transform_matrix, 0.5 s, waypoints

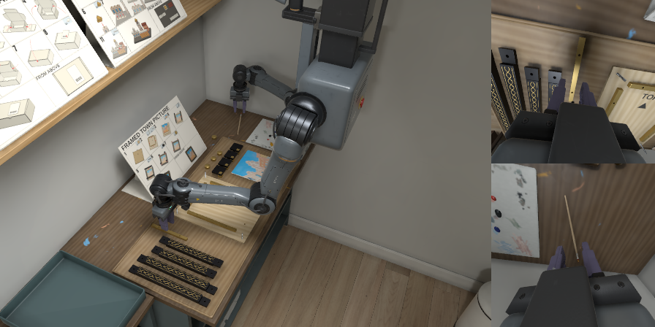R 534 -399 92, 0 1 -100, 94 34 0, 35. L 465 387 71, 0 0 -100, -3 -100 0, 30. Base. Camera -240 1229 1370, 30 -67 -68, -90 -43 2
right matrix: -0.339 0.941 -0.003 0.534 0.941 0.339 0.008 -0.399 0.009 0.000 -1.000 0.092; gripper: 0.035
left matrix: 1.000 -0.028 -0.001 0.465 -0.028 -1.000 0.002 0.387 -0.001 -0.002 -1.000 0.071; gripper: 0.030
base: 0.000 0.000 0.000

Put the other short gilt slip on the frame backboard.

right matrix: -0.339 0.941 -0.004 0.534 0.941 0.339 0.007 -0.399 0.007 -0.001 -1.000 0.092
left matrix: 1.000 -0.027 -0.001 0.465 -0.027 -1.000 0.002 0.388 -0.001 -0.002 -1.000 0.049
base: 0.000 0.001 0.000
